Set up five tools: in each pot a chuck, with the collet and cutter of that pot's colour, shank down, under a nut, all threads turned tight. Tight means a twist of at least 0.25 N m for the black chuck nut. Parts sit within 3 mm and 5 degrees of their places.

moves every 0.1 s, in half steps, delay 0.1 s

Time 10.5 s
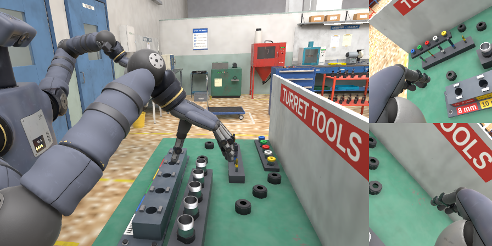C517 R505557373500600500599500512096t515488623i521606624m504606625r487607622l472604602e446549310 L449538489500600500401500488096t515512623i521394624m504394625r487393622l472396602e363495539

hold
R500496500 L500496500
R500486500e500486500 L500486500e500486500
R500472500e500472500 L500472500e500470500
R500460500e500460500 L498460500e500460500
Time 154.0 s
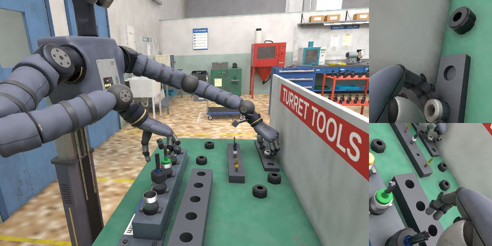C517 R477576420501600500591499542060t515509624i523584626m506584626r490540564l479539558e399539353 L587614498521597514444500583028t515477625i524434626m507435626r490460566l478461559e502542554

R574484461500498502500r500500501 L500498498r500500497
R554492452500494502500 L500486498i499508498m500507497r500500497l501500498
R528494442500488500500 L500472500r500500497l500500498
R503494426500480498500 L496448498t501485496l500500498e506470524
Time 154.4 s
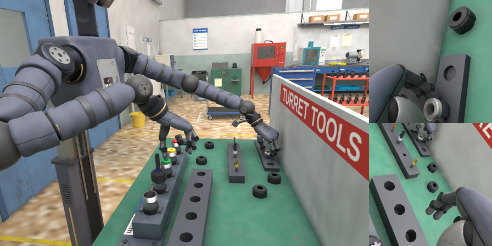C517 R490572412499600500590501544059t515509625i523584626m506584626r490540566l479539559e407540353 L587613498521597515444500583025t515474624i524434625m506434625r490460562l479460556e502542554

R489492410500474498500 L490432494t501484496m500507498r500500497l500500498
R483490400500472498500 L476438482500506500500t502482495i499509497m500508497l500499498
R485492398500470500500 L458458464500512500500t502480494i499510497m500509497r500499497l500499498
R487492398500470500500 L440470447500516500500l500499498
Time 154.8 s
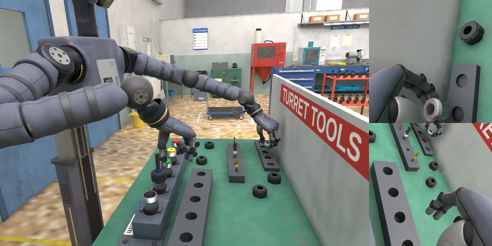C517 R489570394500600500581500559059t515509625i523584626m506584626r490540566l479539560e398531350 L584602496521597514445500583025t515474624i524434625m506434625r491460559l479460554e503536560

R487492398500470500500 L427470437500518500500i498510497
R485492398498470500500 L419470431500520500500r499499499l500499499
R483494402498470500500 L417470431500520500500e504486502
R485494412500472500500 L419470431500522502500
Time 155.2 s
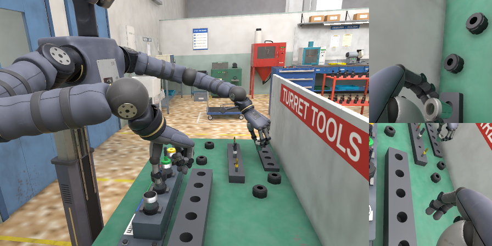C517 R487568371500600500566500575059t515509625i523584626m506584626r490540566l479539560e395528349 L570595483524597511456500590025t515474624i524434625m506434625r490459557l478459552e503534563

R489494424500476500500 L419472431500522502500r500499499
R494496446498484500500 L419472431500520500500
R496498468498490500500 L419474431500520500500
L417478431500522502500
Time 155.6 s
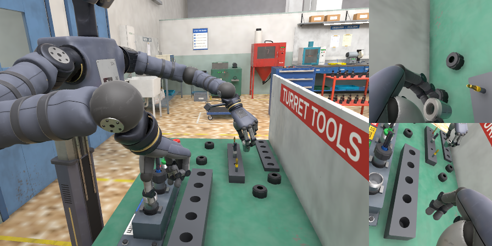C517 R484567355500600501552499585059t515509625i523584626m506584626r490540566l479539560e399529349 L552589468525596508471500596025t515474624i524434625m506434625r490458556l478458551e504532561

R498498498 L415484431500522502500
L415490429498522500500
R500500500 L417492429498522500500e508502454
L417492429500520502500e508500450
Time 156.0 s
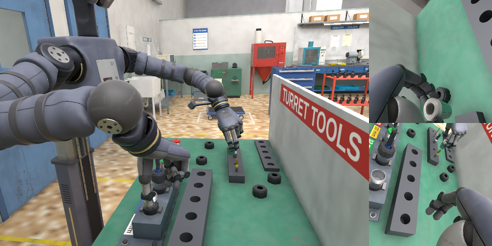C517 R484567353500600500551500586059t515509625i523584626m506584626r490540566l479539560e400529349 L535586453526597503487500599025t515474624i524434625m506434625r490458556l478458551e506533553

L417490429500520500500e508498442
L417490429500522500500e503504438
L417490429500522500500e501504436
L415492429500522500500e497504432
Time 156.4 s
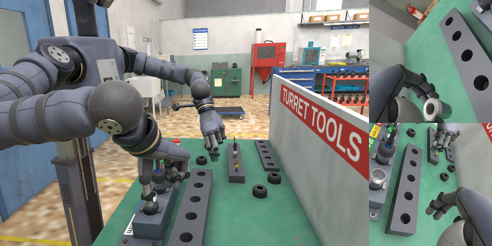C517 R484567353500600500551500586059t515509625i523584626m506584626r490540566l479539560e400529349 L517584437526597499502500600025t515474624i524434625m506434625r490458556l478458551e507533541

L415490429500522500500e495502430
L417490429498520502500e491500428
L417490431498520500500
L417490431500522500500
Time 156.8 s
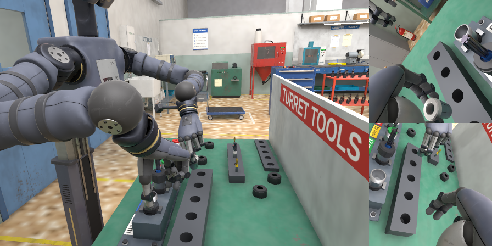C517 R484567353500600500551500586059t515509625i523584626m506584626r490540566l479539560e400529349 L499582421525597495518500598025t515474624i524434625m506434625r490458556l478458551e506534526

L417492431500522500500
L419492429500520500500
L419492433498520500500
L434498445498518500500
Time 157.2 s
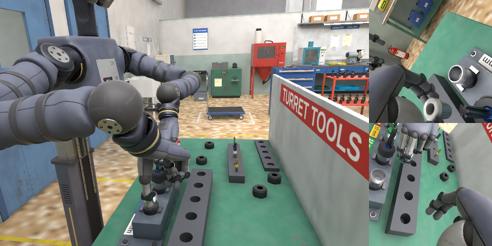C517 R484567353500600500551500586059t515509625i523584626m506584626r490540566l479539560e400529349 L481581406524597492533500594025t515474624i524434625m506434625r490458556l478458551e501534509

L452506458500514500500
L472514476
L488520492498502500500
L498516500
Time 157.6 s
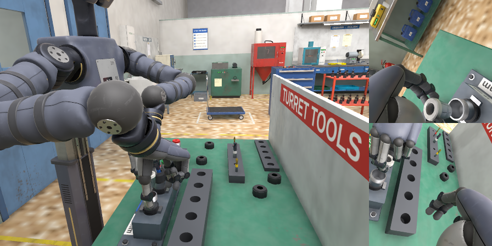C517 R484567353500600500551500586059t515509625i523584626m506584626r490540566l479539560e400529349 L470582396523597489543500590025t515474624i524434625m506434625r490458556l478458551e496535498

hold
hold
hold
L498504500
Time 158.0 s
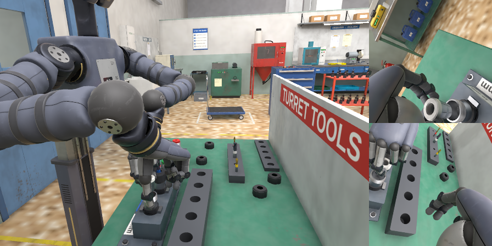C517 R484567353500600500551500586059t515509625i523584626m506584626r490540566l479539560e400529349 L470584396523597488543500590025t515474624i524434625m506434625r490458556l478458551e495536498

L498512500
L500522500
L500528500
L498528500
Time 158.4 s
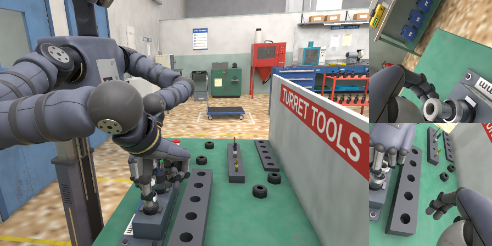C517 R484567353500600500551500586059t515509625i523584626m506584626r490540566l479539560e400529349 L470588396523597488543500590025t515474624i524434625m506434625r490458556l478458551e495538498

L498526502
L500518502
L500512502
hold
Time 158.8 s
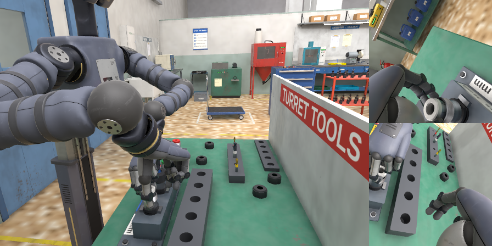C517 R484567353500600500551500586059t515509625i523584626m506584626r490540566l479539560e400529349 L469593396523597488543500590025t515474624i524434625m506434625r490458556l478458551e493541498

L500502500
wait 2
Lt502485496i499508498m500507497
L500500502t501495499i499503499m500502499
L500498502t500501500i500499500m500499500
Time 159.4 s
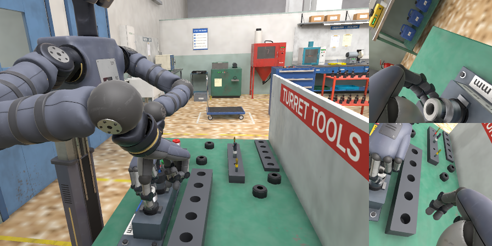C517 R484567353500600500551500586059t515509625i523584626m506584626r490540566l479539560e400529349 L469593396523597488543501590025t515474624i524434625m506434625r490458556l478458551e493541498

Lt500502500i500498500m500498500
L500494500t500502500i500497500m500497500
L500490500t500503500i500496500m500496500
L502476502t500505500i500493500m500492500r500500503l500501501
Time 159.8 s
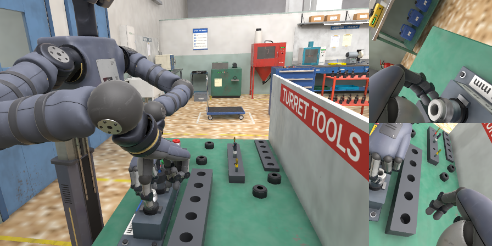C517 R484567353500600500551500586059t515509625i523584626m506584626r490540566l479539560e400529349 L469593396523597488543500590030t515477624i524432625m506432625r490458556l478458551e493541498

L508462508r500501504l501502505
L526460522500496500500m500496500r500502507l500501504
L544468540502490500500r500500504l500501503
L562484555500486500500r500500503l500500502
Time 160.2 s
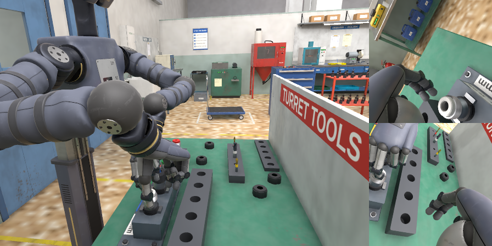C517 R484567353500600500551500586059t515509625i523584626m506584626r490540566l479539560e400529349 L472586398524596489542500591042t515481624i524425625m506425625r490459560l478460555e496538500

L575498567500486500500r500500502
L579508571500484500500l500500502
L579512571500484500500r500500502
L579516569500484500500r500500502l500500502
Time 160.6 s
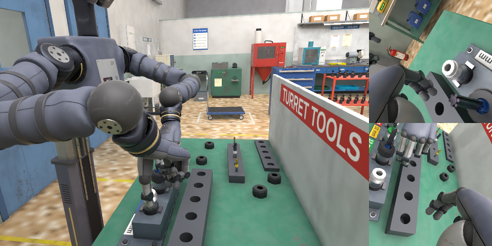C517 R484567353500600500551500586059t515509625i523584626m506584626r490540566l479539560e400529349 L487585411525596491532500595042t515482624i524425625m506425625r490459564l478460557e502537515

L579516569502484500500
L579516569502484500500r500501501l501500501
L579516571500484500500
L579516571500484500500l501501501
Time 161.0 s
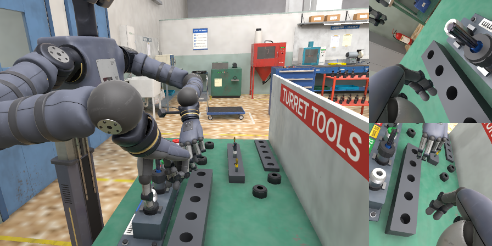C517 R484567353500600500551500586059t515509625i523584626m506584626r490540566l479539560e400529349 L504588426526597495520500598042t515482624i524425625m506425625r490459566l478460559e505538531

L579516569500484500500
L579514569500484500500
L579516569500484502500e498490556
L581516569500484506500
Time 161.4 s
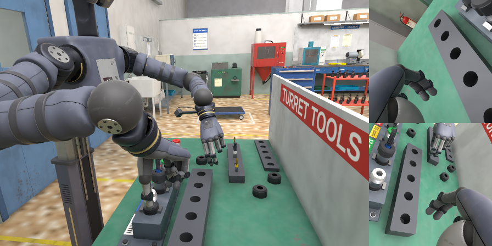C517 R484567353500600500551500586059t515509625i523584626m506584626r490540566l479539560e400529349 L521591442526597497508500600042t515482624i524425625m506425625r490460566l479461560e505538546

L581514569502484512500
L575512563500486518500
L566510555498488524500
L548508540498490528500
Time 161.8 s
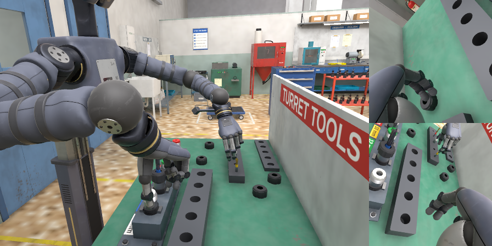C517 R484567353500600500551500586059t515509625i523584626m506584626r490540566l479539560e400529349 L537595456517598500497500600042t515482624i524425625m506425625r490460566l479461560e504536554

L532506524500494526500
L514502510500498516500
hold
L498500500
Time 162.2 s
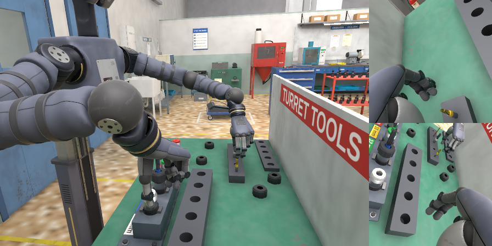C517 R484567353500600500551500586059t515509625i523584626m506584626r490540566l479539560e400529349 L544596462500600500492500600042t515482624i524425625m506425625r490460566l479461560e504537554

hold
L498502500t500496500i500504500m500504500
L498514498t500495500m500505500
L498530496i500505500m500505500
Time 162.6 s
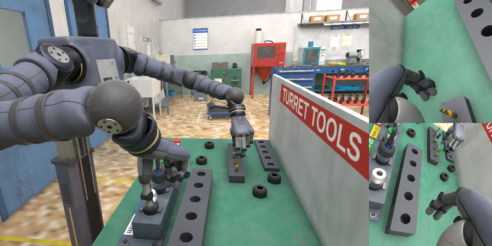C517 R484567353500600500551500586059t515509625i523584626m506584626r490540566l479539560e400529349 L544596462500600500492500600041t515481624i524425625m506425625r490460566l479461560e504537554

L498542498t500496500i500504500m500505500
L498542500t500496500i500504500m500505500
L498534500t500496500i500504500m500505500
L500522500t500496500i500504500m500505500
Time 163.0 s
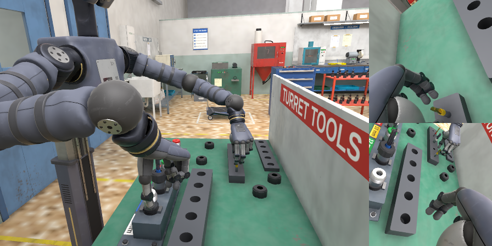C517 R484567353500600500551500586059t515509625i523584626m506584626r490540566l479539560e400529349 L544604462500600500492500600029t515475624i524431625m506432625r490460566l479461560e503541552

L500512500t500496500i500504500m500505500
Lt500496500i500505500m500505500
Lt500496500i500505500m500505500
Lt500496500i500505500m500505500
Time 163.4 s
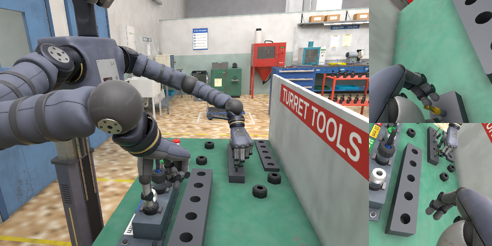C517 R484567353500600500551500586059t515509625i523584626m506584626r490540566l479539560e400529349 L544607462500600500492500600019t515471624i524436625m506438625r490460566l479461560e502543551

Lt500496500i500505500m500505500
Lt500495500i500505500m500505500
Lt500495500i500505500m500505500
Lt500495500i500505500m500505500
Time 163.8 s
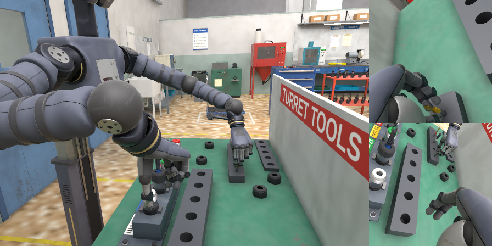C517 R484567353500600500551500586059t515509625i523584626m506584626r490540566l479539560e400529349 L544607462500600500492500600008t515466624i524443625m506445625r490460566l479461560e502543551

Li500505500m500502500
Lt500496498i499502499m500502498
Lt500490496i498503498m499504497r500500498l500500498
Lt501487495i498504497m499506496r500500497l501500497
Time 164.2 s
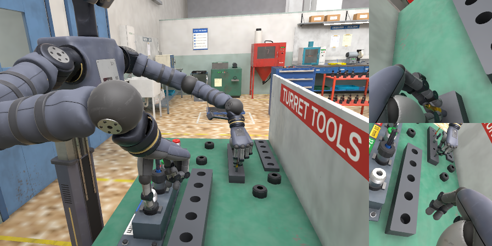C517 R484567353500600500551500586059t515509625i523584626m506584626r490540566l479539560e400529349 L544607462500600500492500600002t515464625i524446626m507447626r490460566l479461560e502543551

Lt501490497i499504498m500504498
L500496500t501492498i499506498r500500497l501500497
L500486500m500503499r500500497
L500472500r500500497l500500497e508480506
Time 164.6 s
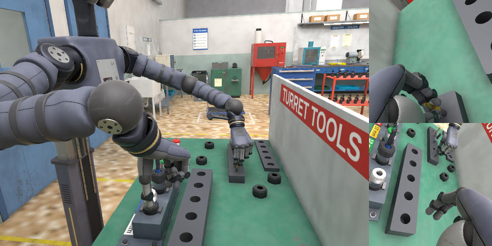C517 R484567353500600500551500586059t515509625i523584626m506584626r490540566l479539560e400529349 L544607462500600500492500600000t516461624i524445625m506448624r490460563l479461557e502543551

L500448500
L496428502t500492497r500500497l500500498
L478432504500504500500
L458446506500508500500r500499497l500499498
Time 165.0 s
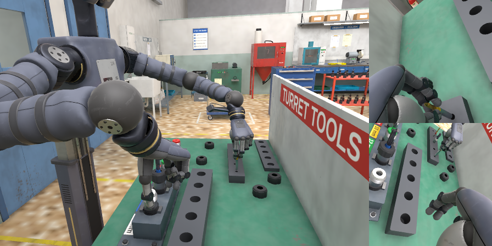C517 R484567353500600500551500586059t515509625i523584626m506584626r490540566l479539560e400529349 L543597462500600500492500600000t516462624i524445625m506449625r491460560l479461554e504537554

L430460509500512500500
L408464513500514502500t500490496i498507497e492484544
L396468515500516502500t501489496i498508497m500504498r499499499l500499499e492482542
L394468515500516500500t501488496
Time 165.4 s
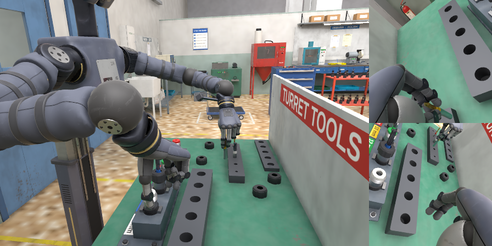C517 R484567353500600500551500586059t515509625i523584626m506584626r490540566l479539560e400529349 L530587464500600500500500600000t515461624i524445625m506449625r491460557l479460552e503533562

L392468515500518500500r499498499l500499499
L394466515500518502500l500499500
L394466513500516502500
L394468513500516502500
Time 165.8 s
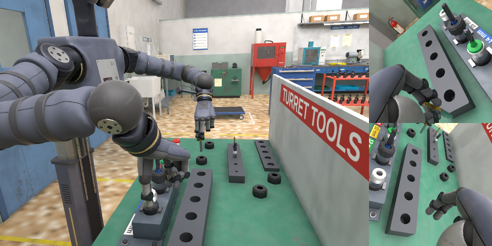C517 R484567353500600500551500586059t515509625i523584626m506584626r490540566l479539560e400529349 L507580467501600500513500599000t515461624i524445625m506449625r490458556l478459551e501531569

L402474513500516502500i498509496e498490510
L414482511500514502500e500492504
L438494509500510500500t501491497i498509497m500502500r500499499e500496500
L462502506502506500500t501492498i498505499m500503499
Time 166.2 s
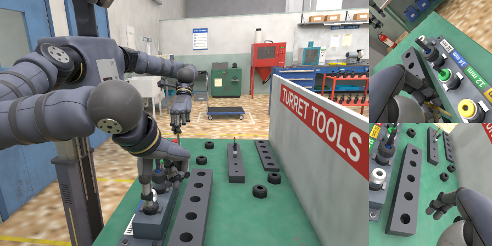C517 R484567353500600500551500586059t515509625i523584626m506584626r490540566l479539560e400529349 L486574470500600499524501597000t515460623i525445625m506450624r490458556l478458551e501529572

L482504502500504502500
L494502500500502502500
Li498507497
hold
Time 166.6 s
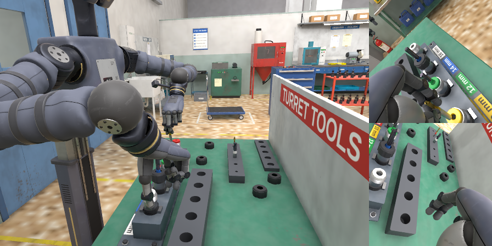C517 R484567353500600500551500586059t515509625i523584626m506584626r490540566l479539560e400529349 L480575470500600500527500596000t516460624i524444626m506450624r490457556l478458551e501529572

hold
L500498500
hold
hold
hold
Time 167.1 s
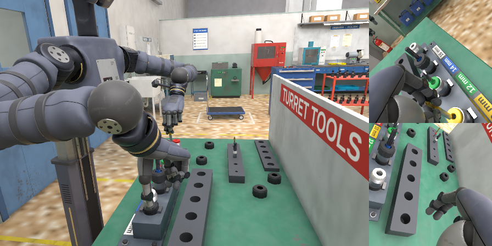C517 R484567353500600500551500586059t515509625i523584626m506584626r490540566l479539560e400529349 L481575470500600500527500596000t516461624i524445626m506450624r490457556l478458551e501529572

L498504498
L494510496
L496512498
L498512500
L500512500
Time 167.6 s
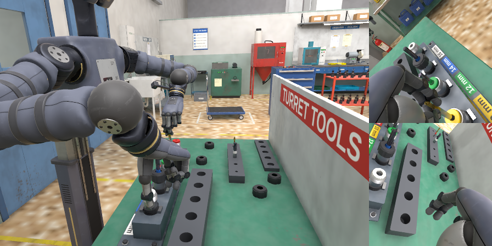C517 R484567353500600500551500586059t515509625i523584626m506584626r490540566l479539560e400529349 L480576470500600500527500596000t516461624i524445626m506450624r490457556l478458551e501530571

L500514500
L500514500t500492497i498506498m500501499
L500516502
L502522502
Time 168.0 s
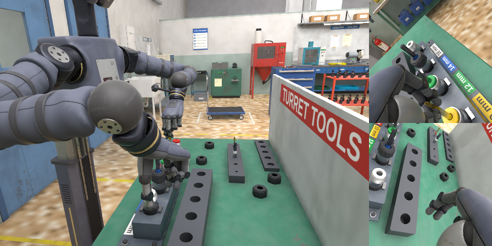C517 R484567353500600500551500586059t515509625i523584626m506584626r490540566l479539560e400529349 L480579470500600500527500596000t516461624i524445626m506450624r490457556l478458551e500532571

L506526502
L506526500
L504526500
L502522500
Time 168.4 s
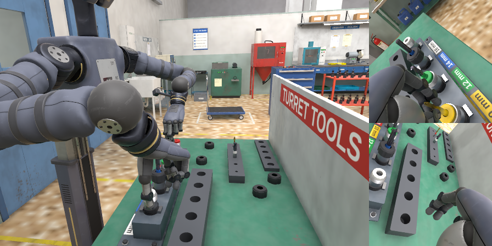C517 R484567353500600500551500586059t515509625i523584626m506584626r490540566l479539560e400529349 L481584470500600500527500596000t515460624i524444626m506450624r490457556l478458551e499534572

L502516500
hold
hold
hold
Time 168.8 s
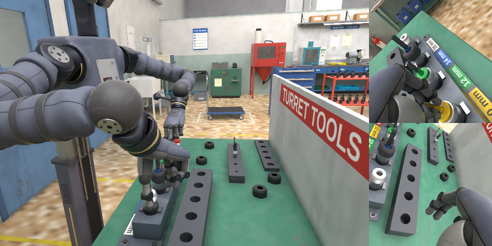C517 R484567353500600500551500586059t515509625i523584626m506584626r490540566l479539560e400529349 L481588470500600500527500596000t515460624i524444626m506450624r490457556l478458551e499536572

hold
hold
R506502510t500508500i500492500m500491500 Lt500496499i499503499m500501500
R512504526t500502500i500499500m500499500 L500498500t500501500i500501500m500501500
R522510550500502500500t501509499i500496499m500496499r500500499l500500499 L500496500t500502500i500498500m500498500
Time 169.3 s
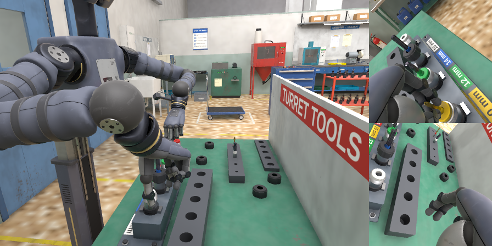C517 R485567355500600500551500586052t515512625i523580626m506579626r490540566l479539560e400529349 L481588470500600500527500596000t515461624i524444626m506450624r490457556l478458551e499536572

R533514570500504500500t500504500i500495500m500495500r499500500l500499500 Lt500503500i500497500m500497500
R539516586500506500500t500504500i500495500m500495500l500500501 L500494502t500503500i500496500m500495500
R543516596500506500500t500503500i500495500m500495500r500500501l500500501 L502490502t500508500i499493499m500488500r500501502l500501501
R545516600500506500500t500506499r501500500l501500500 L506478510500498500500t500516500i499486499m500481500r500504503l500500503
